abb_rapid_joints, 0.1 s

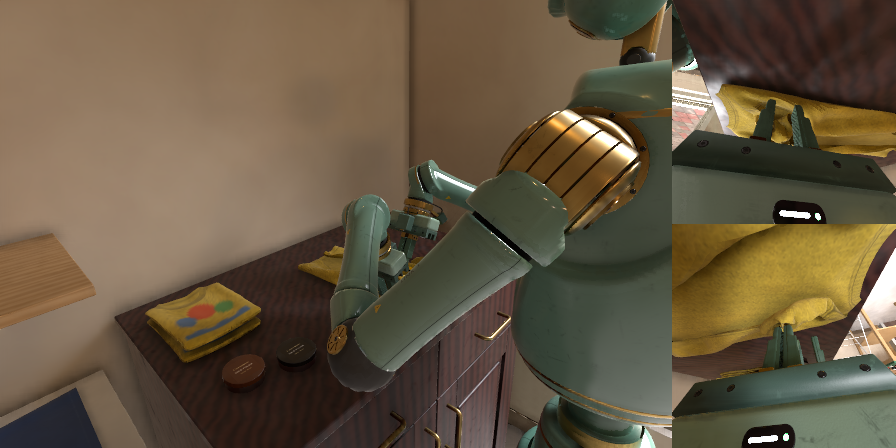R joints 41 13 -45 101 93 -114 5, 426 8 74, 0 47 -88, -100 0 1, 2. L joints 36 29 -44 114 95 -117 6, 395 96 49, 2 -34 -94, 100 1 2, 24. Torso joints 404. Base. Camera -73 672 487, 69 -64 -35, -70 -72 -6
T_ROB_R: MoveAbsJ [41.4,13.2,-44.5,100.9,92.6,-114.3,5.2], vmax, fine, tool0;
T_ROB_R: g_MoveTo 1.8;
T_ROB_L: MoveAbsJ [35.5,29.1,-43.7,113.7,95.2,-117.0,5.9], vmax, fine, tool0;
T_ROB_L: g_MoveTo 24.0;
Set_torso [403.8];
Set_base [0.0,0.0,0.0];

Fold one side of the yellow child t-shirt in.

T_ROB_R: MoveAbsJ [41.4,13.2,-44.5,100.9,92.6,-114.3,5.1], vmax, fine, tool0;
T_ROB_R: g_MoveTo 0.0;
T_ROB_L: MoveAbsJ [35.1,26.3,-44.9,111.3,91.5,-115.6,4.9], vmax, fine, tool0;
Set_base [-0.1,0.0,0.0];
